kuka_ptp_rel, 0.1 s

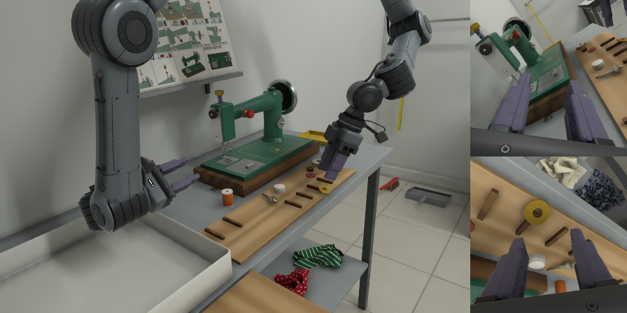R joints -22 24 -94 98 56 -39 -9, -33 15 77, 28 29 -91, -75 66 -2, 47. L joints 2 51 -85 50 61 93 -156, 153 328 145, 1 -100 0, -72 -1 -69, 38. Torso joints 610. Base. Camera -427 745 449, 66 -66 -36, -72 -69 -7

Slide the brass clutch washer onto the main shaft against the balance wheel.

R: PTP_REL {A1 -1.35, A2 -1.21, A3 0.79, A4 -1.05, A5 2.10, A6 0.81, A7 1.56}
